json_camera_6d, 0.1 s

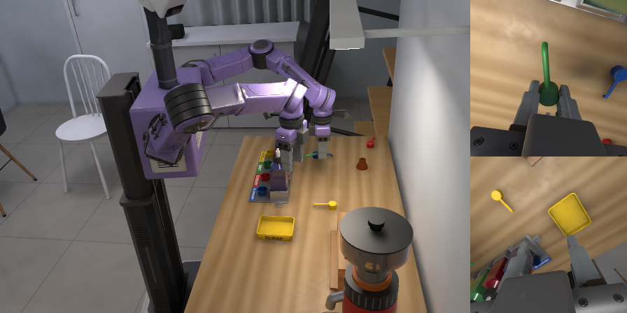R 167 17 1262, 9 85 51, -60 46 -66, 50. L 308 -13 1540, 10 86 50, 12 -51 85, 26. Base. Camera 905, -10 -85 -51
{"right": {"position": [0.167, 0.017, 1.262], "rotation": [0.794, 0.245, -0.556, -0.600, 0.459, -0.655], "gripper": 0.050}, "left": {"position": [0.308, -0.013, 1.540], "rotation": [-0.988, 0.030, 0.153, 0.116, -0.515, 0.849], "gripper": 0.026}, "base": [0.000, 0.000, 0.000]}

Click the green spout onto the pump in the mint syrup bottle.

{"right": {"position": [0.167, 0.017, 1.262], "rotation": [0.794, 0.245, -0.556, -0.600, 0.459, -0.655], "gripper": 0.050}, "left": {"position": [0.284, -0.075, 1.514], "rotation": [-0.971, -0.032, 0.236, 0.218, -0.516, 0.828], "gripper": 0.000}, "base": [0.000, 0.000, 0.000]}
